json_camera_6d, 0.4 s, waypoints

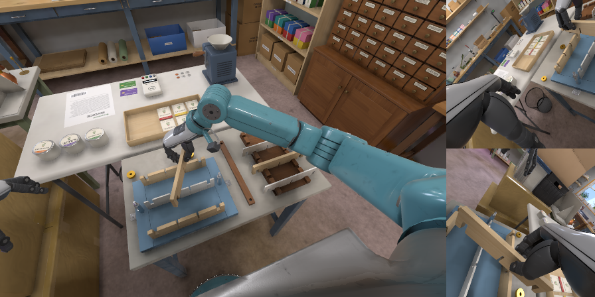R -122 29 573, 0 62 79, -100 -3 3, 5, tips 15 37 124, 23 57 125, 7 57 125. L -418 141 402, -1 62 79, 3 79 -62, 96, tips 15 12 123, 21 -106 124, 4 -106 125. Base. Camera 621, 0 -62 -79
{"right": {"position": [-0.122, 0.029, 0.573], "rotation": [-0.044, 0.784, -0.619, -0.999, -0.033, 0.029], "gripper": 0.005, "thumb": [0.015, 0.037, 0.124], "index": [0.023, 0.057, 0.125], "middle": [0.007, 0.057, 0.125]}, "left": {"position": [-0.418, 0.141, 0.402], "rotation": [1.000, -0.016, 0.021, 0.026, 0.787, -0.616], "gripper": 0.096, "thumb": [0.015, 0.012, 0.123], "index": [0.021, -0.106, 0.124], "middle": [0.004, -0.106, 0.125]}, "base": [0.000, 0.000, 0.000]}

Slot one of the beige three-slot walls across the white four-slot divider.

{"right": {"position": [-0.227, 0.092, 0.541], "rotation": [0.341, 0.740, -0.580, -0.940, 0.265, -0.214], "gripper": 0.000, "thumb": [0.016, 0.051, 0.120], "index": [0.023, 0.050, 0.123], "middle": [0.006, 0.049, 0.122]}, "left": {"position": [-0.418, 0.141, 0.402], "rotation": [1.000, -0.016, 0.020, 0.025, 0.788, -0.615], "gripper": 0.096, "thumb": [0.015, 0.012, 0.123], "index": [0.021, -0.106, 0.124], "middle": [0.004, -0.106, 0.125]}, "base": [0.000, 0.000, 0.000]}
